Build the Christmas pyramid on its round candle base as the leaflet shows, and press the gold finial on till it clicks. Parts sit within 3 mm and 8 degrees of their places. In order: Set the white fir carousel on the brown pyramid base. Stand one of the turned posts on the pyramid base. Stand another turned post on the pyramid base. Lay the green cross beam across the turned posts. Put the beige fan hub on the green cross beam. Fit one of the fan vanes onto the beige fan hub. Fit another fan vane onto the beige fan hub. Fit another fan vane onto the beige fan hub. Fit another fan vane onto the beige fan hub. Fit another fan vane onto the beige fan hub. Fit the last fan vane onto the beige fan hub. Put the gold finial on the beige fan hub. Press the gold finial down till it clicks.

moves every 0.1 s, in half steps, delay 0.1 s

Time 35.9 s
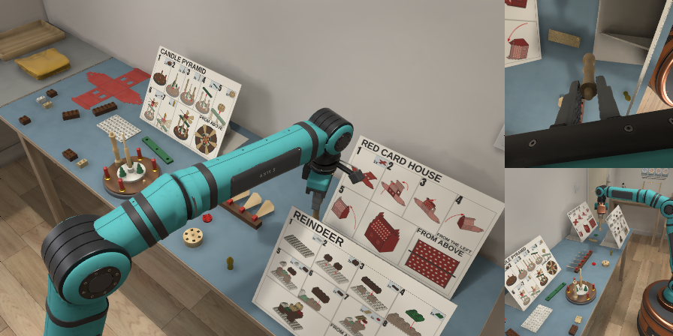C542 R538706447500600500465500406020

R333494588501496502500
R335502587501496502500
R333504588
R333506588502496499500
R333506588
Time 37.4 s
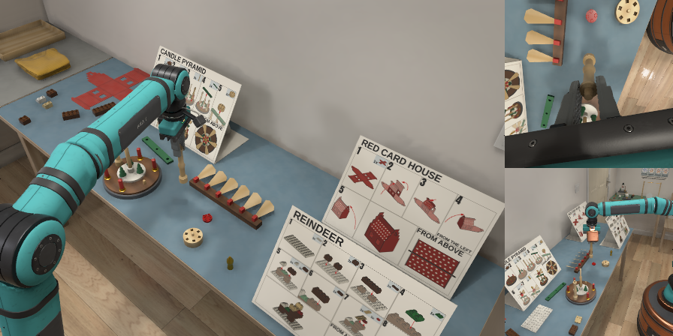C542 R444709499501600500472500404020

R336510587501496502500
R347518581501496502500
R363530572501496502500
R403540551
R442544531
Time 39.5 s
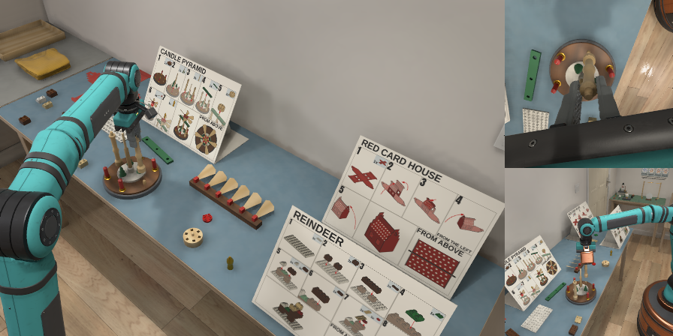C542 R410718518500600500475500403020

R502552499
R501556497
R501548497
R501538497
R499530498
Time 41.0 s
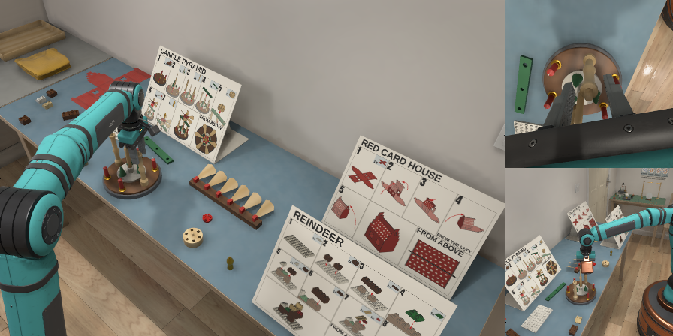C542 R410734518500600501475501403039

R499494498
R499482498
R499464498
R502432506500504500500
R500408521500508500500
R503422562500522500500
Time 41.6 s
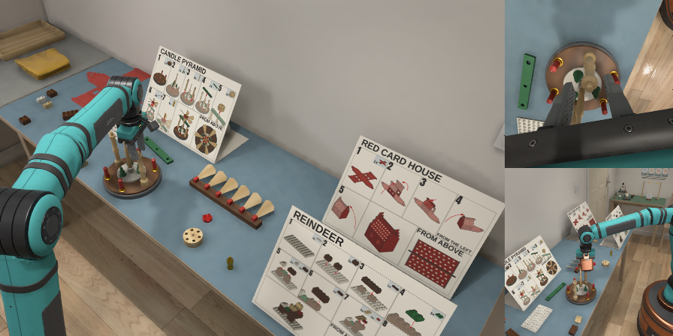C542 R410726519500600501473501404039

R501458604500536500506
R502514635500546500500
R504558646500550500500
R504588639500548500500
R503606631500546500500
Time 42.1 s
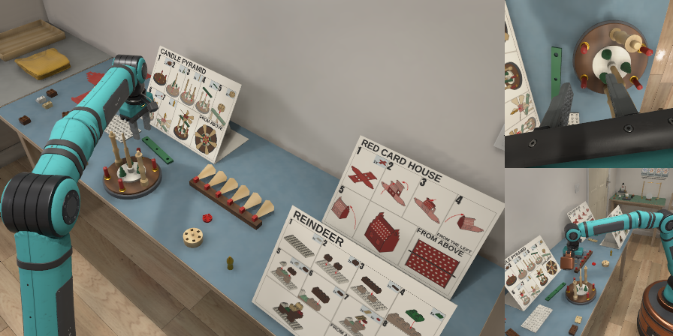C542 R411725539500600500451500413045

R503618623500544500500
R501626617502542499500
R502626602502536499500
R502620585503530501500
R503598556503520501500
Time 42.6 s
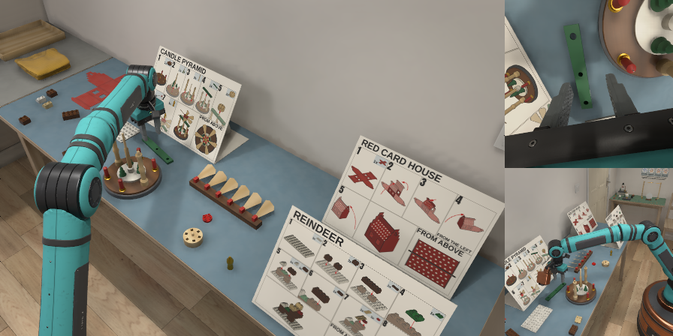C542 R411750564500600499428500431045

R502572533
R502542512
hold
hold
R502500499500500500500
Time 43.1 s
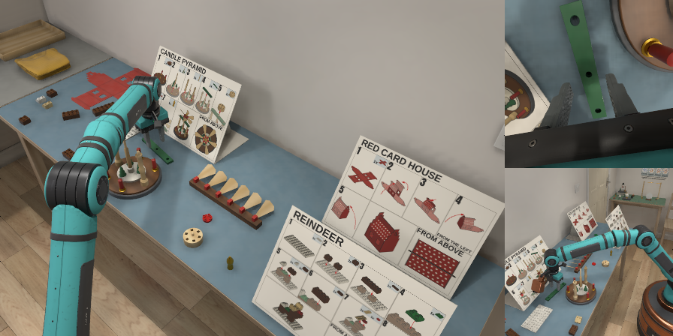C542 R412760568500600500424500435045

hold
hold
R503512495
R503526491
R503540491
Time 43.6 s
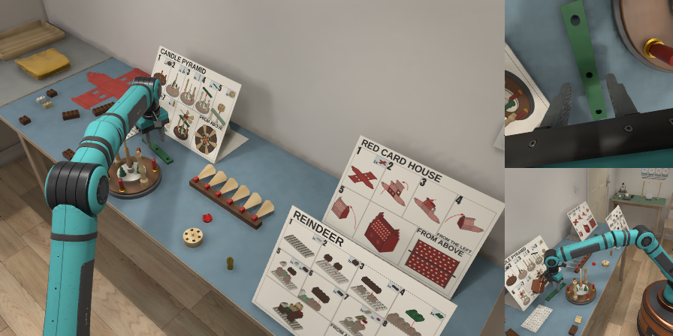C542 R412762568500600500424500435045

R502542493
R503532495
R501518497500500500460
R501506497500500500460
R501498497500500500462
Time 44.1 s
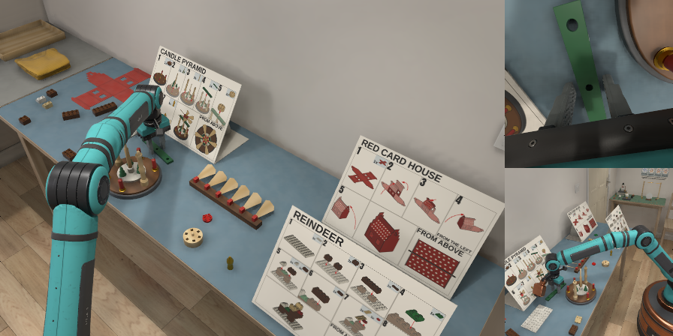C542 R412768568500600500424500435027

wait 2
R499484498
R499466496
R495434485500498500500
R491406471
R483378451500496500500
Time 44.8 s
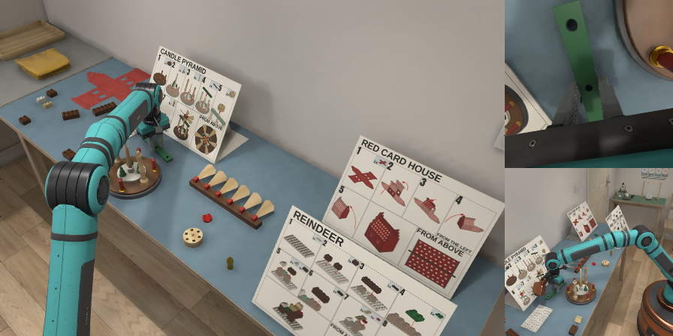C542 R412763567500600500425500434025

R476360436500494500500
R472354425500492500500
R471352419500492500500
R469354413500492500500
R467356408500492500500
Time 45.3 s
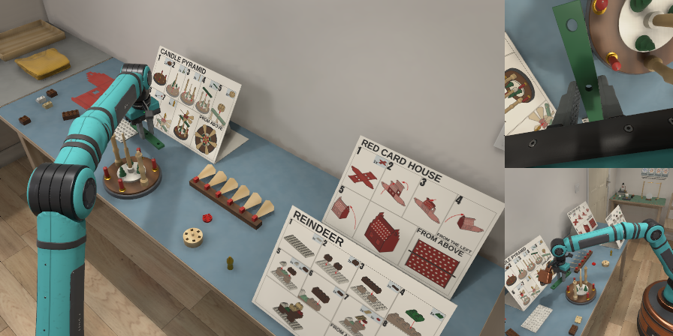C542 R407740556500600500427501431025

R463360403500492500500
R462370399500492500500
R463408401498492501500
R467452408498492501500
R477494434
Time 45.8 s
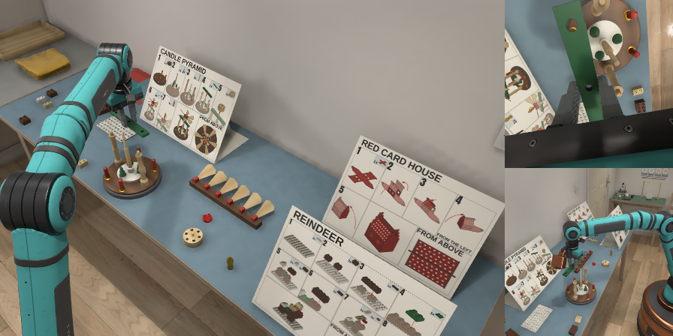C542 R400714538501600501431501428025

R487518460
R494520481
hold
hold
hold
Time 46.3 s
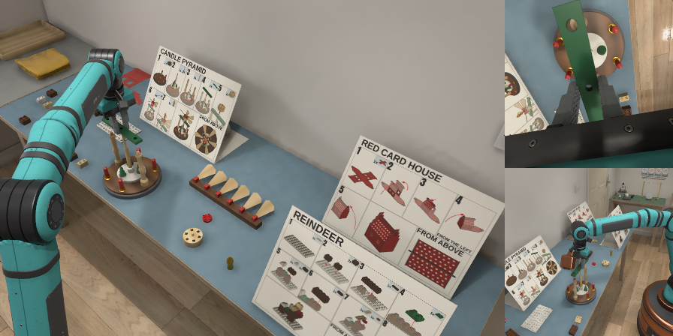C542 R397716530500600500433500426025

hold
R502504499
R504514499
R504524499
R503530497
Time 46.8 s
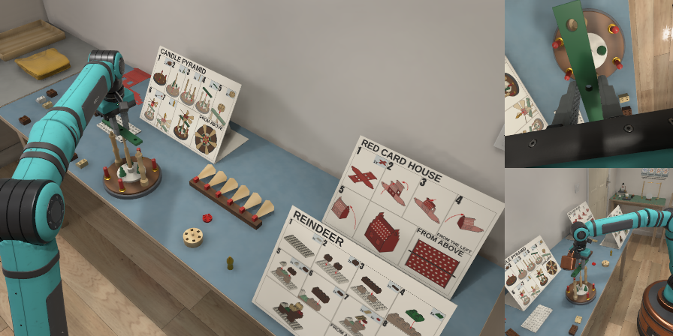C542 R397717530500600500433500426025

R501534497
R501536496
R499536498
R501536497
R501534497
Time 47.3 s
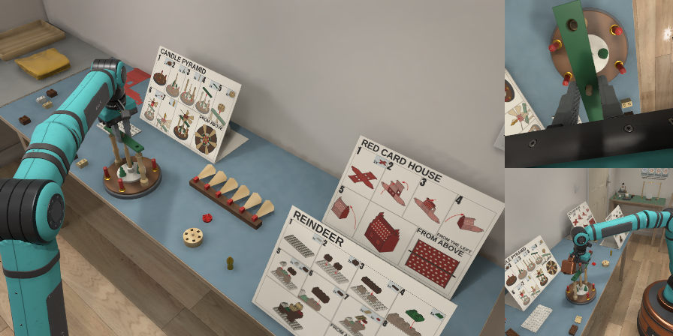C542 R397724530500600500433500426025

R501530497
hold
hold
R501502497
hold
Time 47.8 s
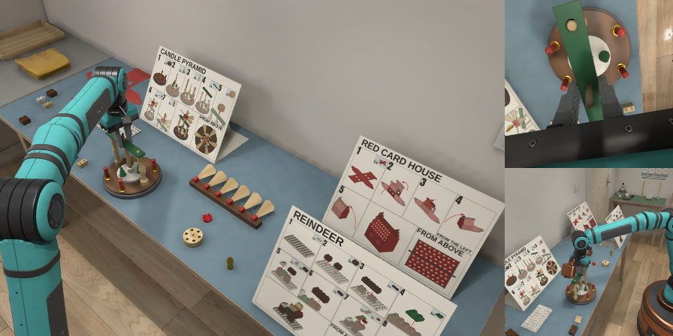C542 R397729530500600500433500426025

hold
hold
R499498498500500500515
hold
hold
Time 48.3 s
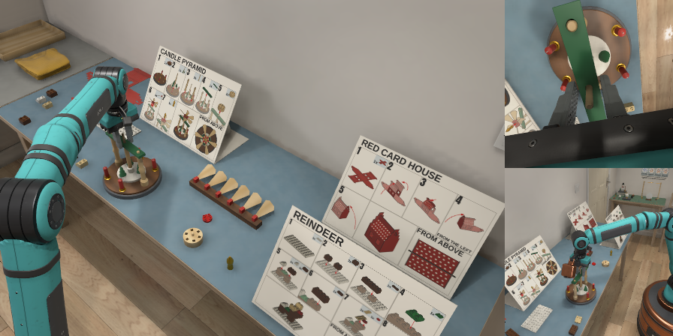C542 R397730530500600500433500426040

R501496497
R501488497
R501474497
R506448494
R512418486
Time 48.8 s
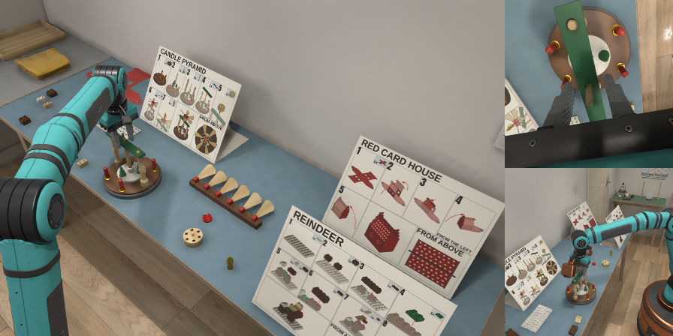C542 R397728530500600500433500426040

R534420460500498500500
R563456428
R590504399500496500540
R607540385500498500540
R611558379500496500538
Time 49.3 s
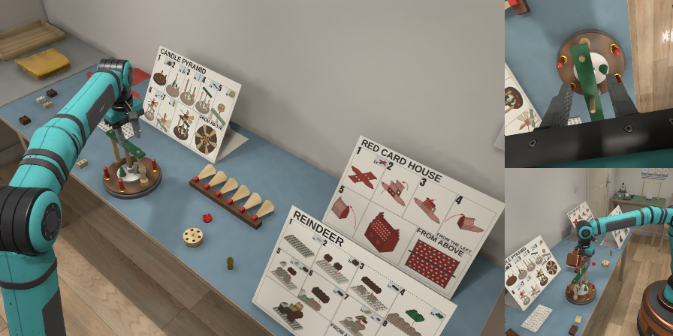C542 R407720519500600500434500425057

R612564377
R612566377500496500500
R612568375
R612568377500496500500
R611568377
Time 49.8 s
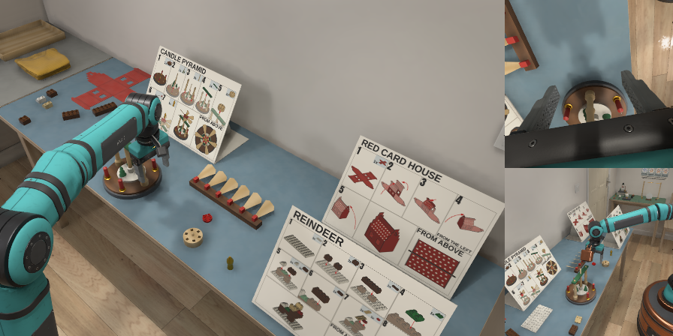C542 R428733496500600500435500424084

R611568377
R611568377499498498500
R606572383499496498500
R593578396
R571576419
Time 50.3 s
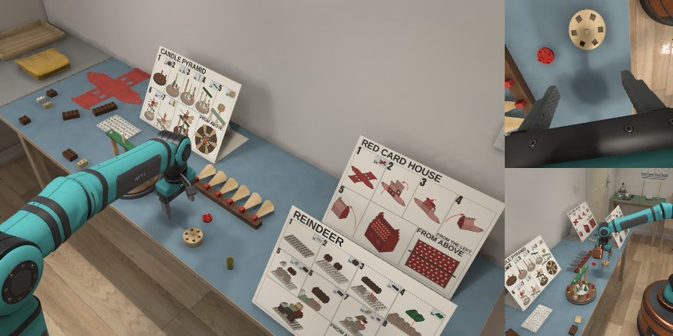C542 R450748471499600501437500422084

R545568448
R523548474
R509528489
hold
hold
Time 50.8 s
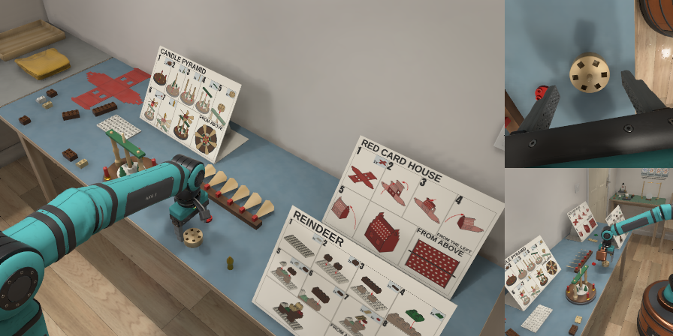C542 R456757465500600500438500422084

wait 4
R497498499
hold
hold
R499506498
R499516496
R501532496
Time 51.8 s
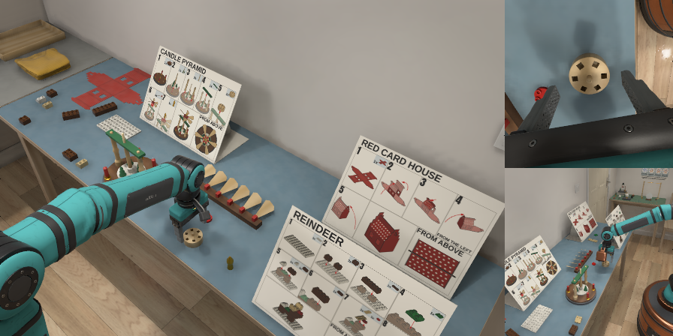C542 R456758464500600500438500422084

R499544496
R499546496
R499538496
R499522498
R499510498500500500460
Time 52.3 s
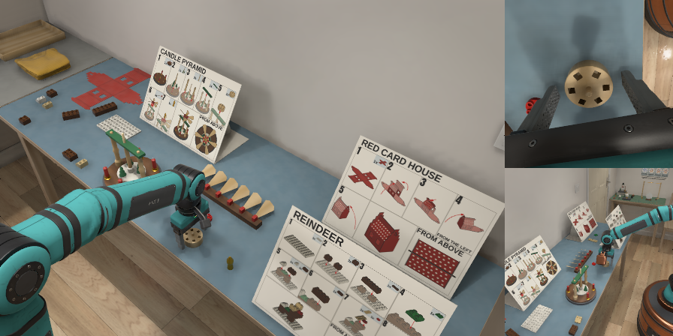C542 R456766464500600500438500422084

R499502498500500500460
R499500498500500500460
R499498498500500500460
R499496498500500500490
R498484501500500500490
R495466504500500500490
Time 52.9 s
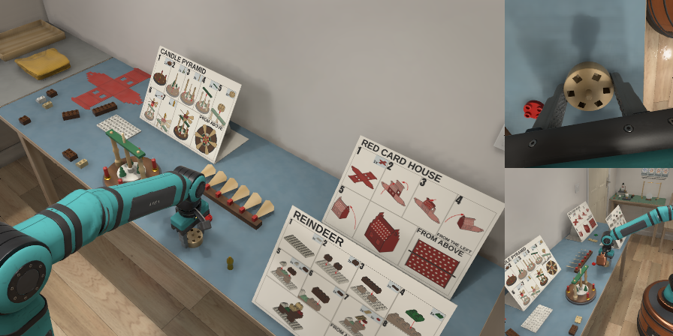C542 R456767464500600500438500422058

R483434518500504500500
R466408534500508500500
R443390560502514499500
R423388581500518500500
R408390596500522500500
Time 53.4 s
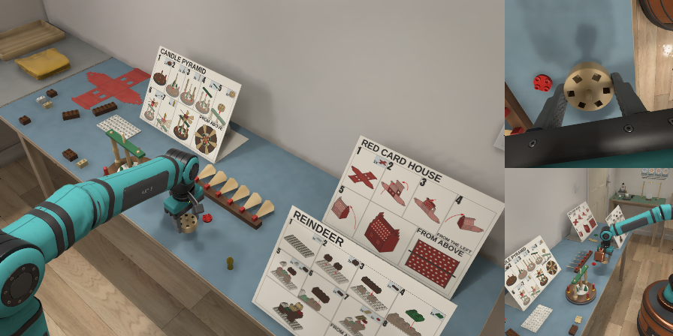C542 R451753470500600500434500425058

R403392604500522500500
R399394607501524502500
R397394607503524501500
R396400610501524502500
R394402611500524500500
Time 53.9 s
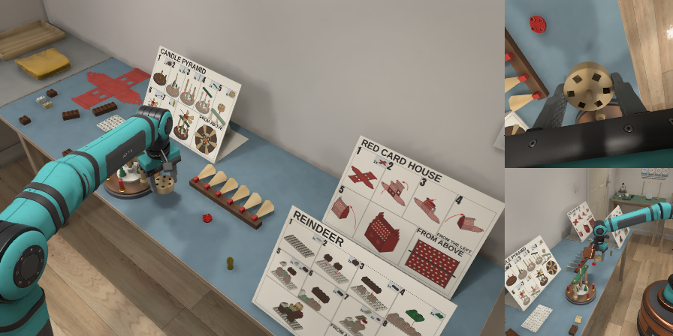C542 R432733490500600500423500436058

R393408613500526500500
R392414616502526499500
R390422616503526501500
R388432619503526501500
R393452613501526502500
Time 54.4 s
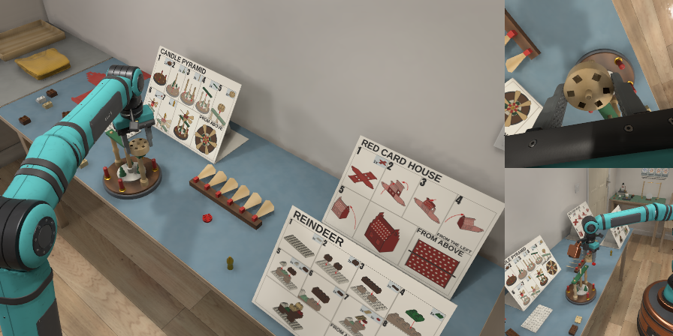C542 R412716513501600500413501450058

R404476603501524502500
R431504574
R459522542501510502500
R482522516
hold
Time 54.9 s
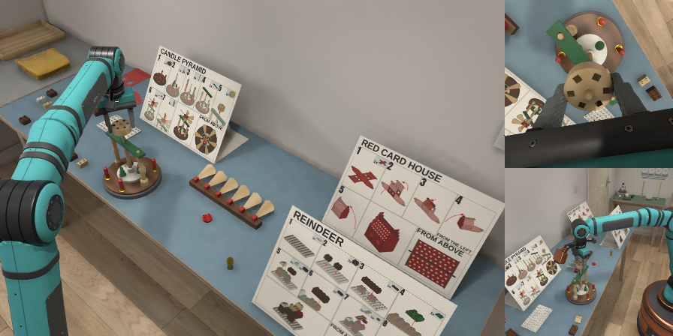C542 R397714530500600500408500462058

hold
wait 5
R503496497
hold
hold
R501504497
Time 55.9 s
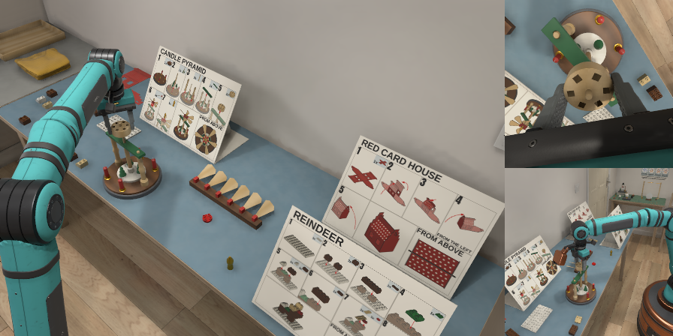C542 R397715530500600500407500462058

R502512499
R502520499
R502524499
R501524497
R501522497
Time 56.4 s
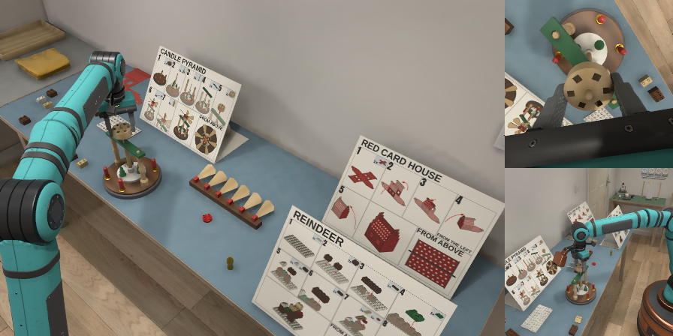C542 R397718530500600500407500462058

R501514497
R501506497
hold
hold
hold
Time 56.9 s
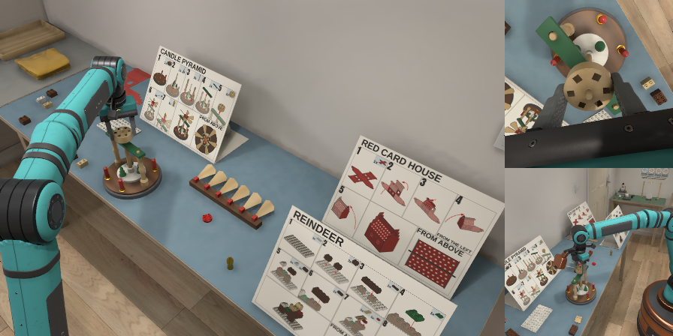C542 R397721530500600500407500462058

R501498497499500498516
hold
hold
hold
R501488497
R501472497
